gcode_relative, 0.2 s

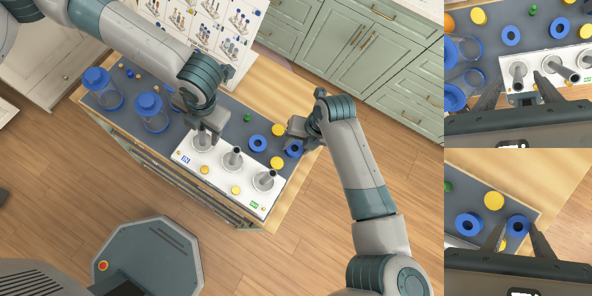R 703 -230 34, 0 0 -100, 33 -94 0, 55. L 550 17 132, 0 0 -100, 0 -100 0, 75. Base. Camera 350 -139 785, 28 13 -95, 55 -83 5

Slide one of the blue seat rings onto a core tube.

T1 G91 G1 X-0.7 Y-0.4 Z31.9 A0.0 B0.0 C0.0 S45.1
T2 G91 G1 X29.9 Y1.5 Z-18.4
